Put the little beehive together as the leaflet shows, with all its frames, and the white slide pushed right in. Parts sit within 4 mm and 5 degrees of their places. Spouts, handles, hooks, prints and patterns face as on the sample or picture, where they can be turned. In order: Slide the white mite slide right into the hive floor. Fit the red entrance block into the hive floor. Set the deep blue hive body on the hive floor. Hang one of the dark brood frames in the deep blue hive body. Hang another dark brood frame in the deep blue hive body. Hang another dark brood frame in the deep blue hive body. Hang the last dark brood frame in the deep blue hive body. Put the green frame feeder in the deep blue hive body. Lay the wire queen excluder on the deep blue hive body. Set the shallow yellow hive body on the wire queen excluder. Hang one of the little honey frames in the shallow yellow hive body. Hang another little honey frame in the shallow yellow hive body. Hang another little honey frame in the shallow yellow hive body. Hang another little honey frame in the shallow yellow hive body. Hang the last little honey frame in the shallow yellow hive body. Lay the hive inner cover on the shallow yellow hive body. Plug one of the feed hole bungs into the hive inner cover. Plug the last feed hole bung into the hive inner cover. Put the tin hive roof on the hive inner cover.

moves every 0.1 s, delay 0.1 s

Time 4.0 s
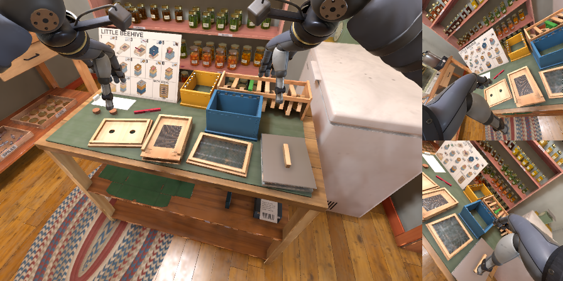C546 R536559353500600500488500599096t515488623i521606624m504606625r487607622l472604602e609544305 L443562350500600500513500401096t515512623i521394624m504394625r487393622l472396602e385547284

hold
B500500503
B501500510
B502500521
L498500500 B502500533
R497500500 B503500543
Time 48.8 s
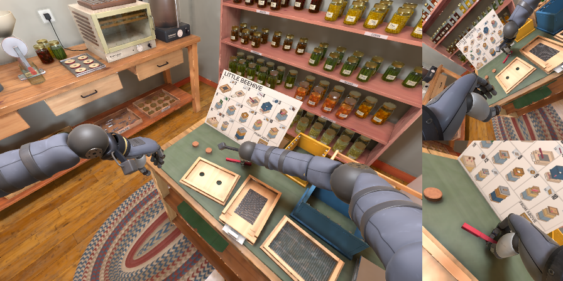C546 R537676385499600500528500596000t515537624i516558625m507544571r490540563l479539556e582595308 L456622336500600500439500421024t515473624i521434625m504434625r488433622l472432609e377572269

R499478486501502499500m500500497r500500497l500500498
R498471473502504498500 L500499500
R496469461504505497500m500500497r500501497l500501498e523492493
R495473454505506497500e520494493
R495477451504506497500m500500497l500501498
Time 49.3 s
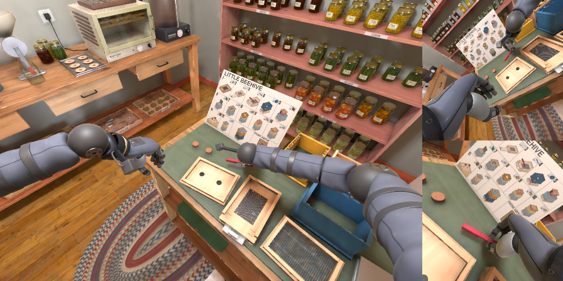C546 R535663372503600506534494594000t515537624i516558625m507544566r491540558l479540553e593591305 L456621337500600500439500421024t515473624i521434625m504434625r488433622l472432609e377572269

R494483448504507496500m500500497r499501499
R493488447504507495500
R494492446504507495500e496512494
R494495447504507495500m500501499r500502499l500501499e492513495
R494499455503506496500e490515495
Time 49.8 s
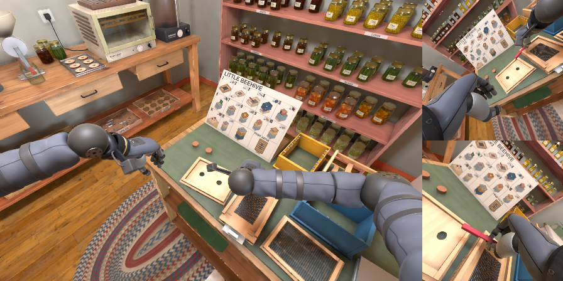C546 R533655344511598514545482587000t515537624i516558625m507544563r490541557l478541551e594597300 L456621337500600500439500421024t515473624i521434625m504434625r488433622l472432609e377572269

R495502464503505497500e489515496
R495504468502504497500e486504505
R492505470501503498500e476478528
R495506475501503498500e465458543
R500507479501504497500e461461537
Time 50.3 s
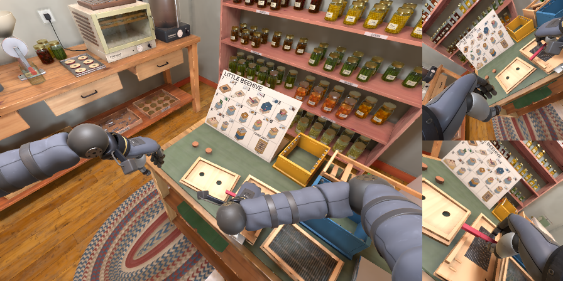C546 R530656325517597518551476583000t515537624i516558625m507545562r490543556l478542551e582591310 L456621337500600500439500421024t515473624i521434625m504434625r488433622l472432609e376572269

R500507480501504497500e460472526
R499506479501503497500e460480518
R498508477501503497500e461489511
R498510477501504497500e462496506
R498508484e473499503
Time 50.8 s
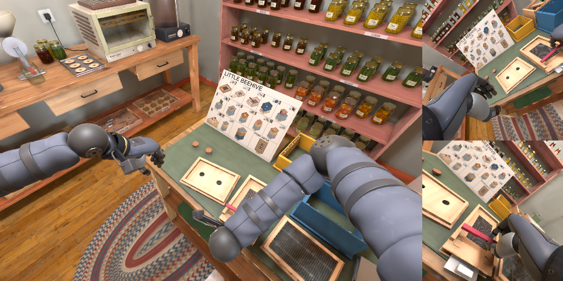C546 R530660313523595520554470579000t515537624i516558625m507545562r490543556l478542551e561582318 L456621337500600500439500421024t515473624i521434625m504434625r488433622l472432609e377572269

Re489499501
R500500499
hold
Rt502511497
R500502499499502501500
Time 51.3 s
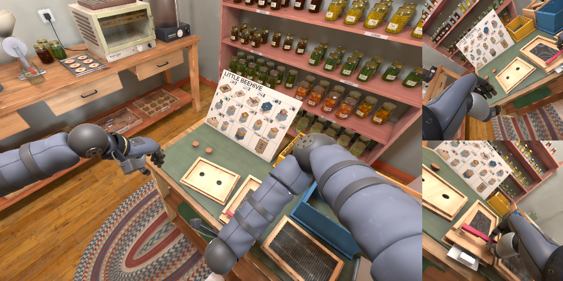C546 R530661310524595520555470578000t515537624i516558625m507545562r490543556l478542551e559582318 L456621336500600500439500421024t515473624i521434625m504434625r488433622l472432609e377572269

R501505500499504503500e509506497
R502508500499504503500e512509496
R502510500499502502500e510511495
R499508502
R496504503
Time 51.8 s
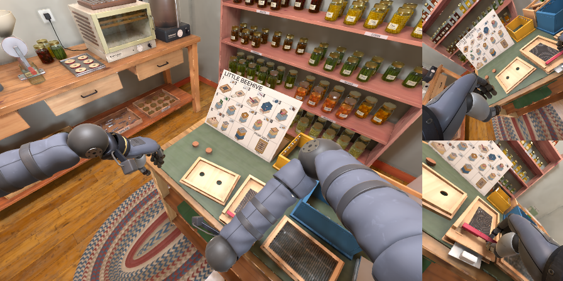C546 R530665310522596517560473575000t515537624i516558625m507545562r490543556l478542551e563586316 L456621336500600500439500421024t515473624i521434625m504434625r488433622l472432609e377572269

R496504502502499502500
R499507500504499505500e508509495
R502507498504499506500e512511493
R503505497502500504500e510509494
R501503496501499502500e506508495
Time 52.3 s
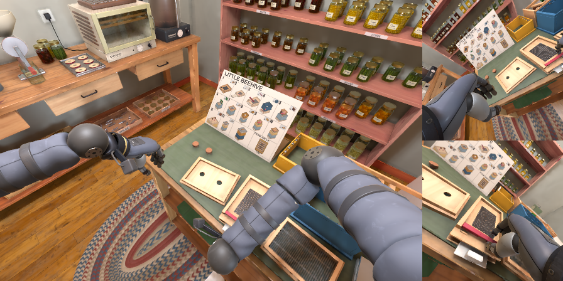C546 R529668310515596522561474575000t516537624i516559625m507545562r490543556l478542551e566590314 L456621337500600500439500421024t515473624i521434625m504434625r488433622l472432609e377572269

R498502495500498501500e504508495
R497501496498498502500e509506495
R499501498494499504500e519503495
R502501501492500506500e525501494
R502500503491500506500
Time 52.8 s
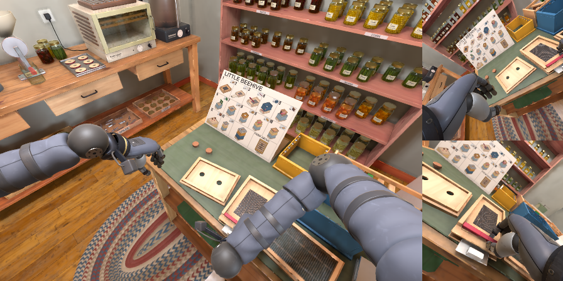C546 R529669309511598518560479577000t516539624i516560625m507545562r490543556l478542551e571592312 L456622337500600500439500421024t515473624i521434625m504434625r488433622l472432609e377572269

R503500503491500506500
R502500503492501506500
R502500503492501506500
R502500503492501506500
R502500503494501504500
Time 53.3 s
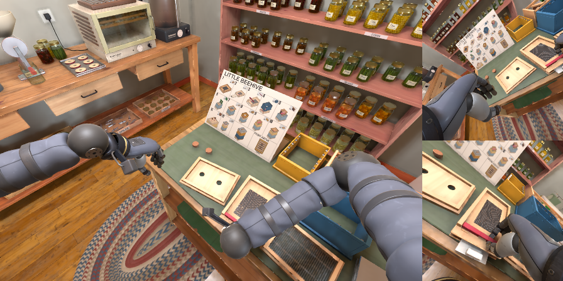C546 R529669310499600501563500578000t516538624i516559625m507545562r490543556l478542551e584587311 L456621336500600500439500421024t515473624i521434625m504434625r488433622l472432609e377572269

hold
hold
R500500500t501509497
Rt501504499i501495499
R501499500t500499500i500501500
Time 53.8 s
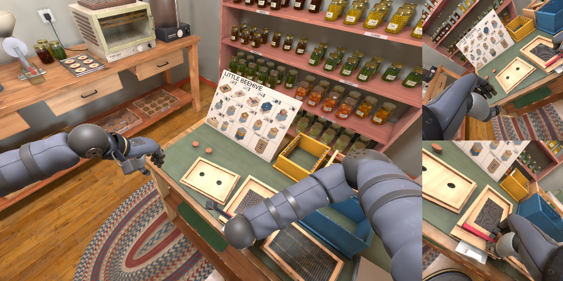C546 R530669310496600497563505578000t515538624i516559625m507545562r490543556l478542551e585587311 L456621337500600500439500421024t515473624i521434625m504434625r488433622l472432609e377572269

Rt500498500i500502500
R500499500t500497500i499503500
Rt500497500i499504500
Rt500493500i499505500m500500502r500499502l500499501
Ri500502500m500498507r500498506l501498505
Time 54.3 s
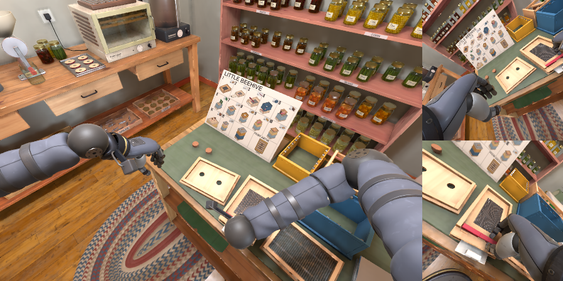C546 R530669311496600497563505577006t515533625i515563626m507545562r490543556l478542551e585586311 L456621337500600500439500421024t515473624i521434625m504434625r488433622l472432609e377572269

R500498499i500501500m500499505r500499505l500499504
R501489499m499499507r500499503l500500504
R501479500m499500505r500500502l500499504
R500475500m500500505r500500502l501499504
R499477500r500500502
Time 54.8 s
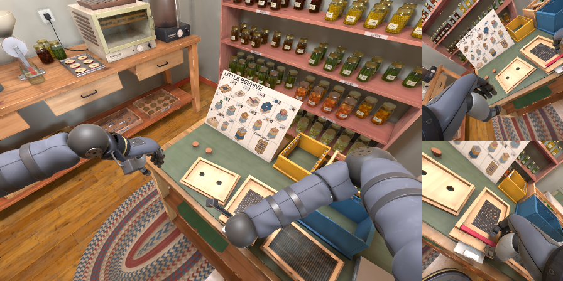C546 R530663310496600497563505577011t515528624i515566626m506543572r490541562l478539557e587583312 L456621337500600500439500421024t515473624i521434625m504434625r488433622l472432609e377572269

R500486500m500500502r500500502
Rr500500502l500500501
hold
Rr500499501
Rr500499501
Rt500496501i500506501m500500504r500499502
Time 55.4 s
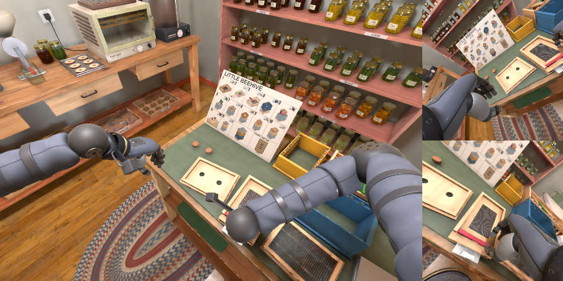C546 R530658310496600497563505577011t515528624i515566626m506543574r490540565l478539560e588582312 L456621336500600500439500421024t515473624i521434625m504434625r488433622l472432609e377572269

Rt499484502i500517502m499504521r500499514l501499504
Rt500470501i500531500m498525542r498511539l501500525
Rt500466498i505531498m497548543r497540553l497523546
Rt501475496i503519497m498556527r496565538l491557539
Ri505510498m500533510r499549515l492562515
